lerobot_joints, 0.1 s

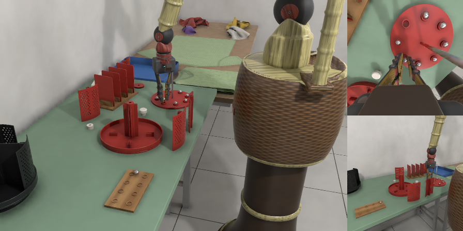R joints 25 28 43 92 0 18 45, 485 -210 47, 0 0 -100, -94 -35 0, 14. Torso joints 394. Base. Camera 376 1228 699, 4 -89 -46, -100 -5 1
{"j1.pos": 24.9, "j2.pos": 28.0, "j3.pos": 42.6, "j4.pos": 91.5, "j5.pos": 0.0, "j6.pos": 17.7, "j7.pos": 44.7, "grip.pos": 10, "t1.pos": 393.9, "forward.pos": 0.0, "left.pos": 0.0, "turn_left.pos": 0.0}

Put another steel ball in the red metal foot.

{"j1.pos": 24.8, "j2.pos": 29.0, "j3.pos": 42.8, "j4.pos": 90.8, "j5.pos": 0.1, "j6.pos": 17.2, "j7.pos": 44.7, "grip.pos": 6, "t1.pos": 393.9, "forward.pos": 0.1, "left.pos": -0.3, "turn_left.pos": 0.0}
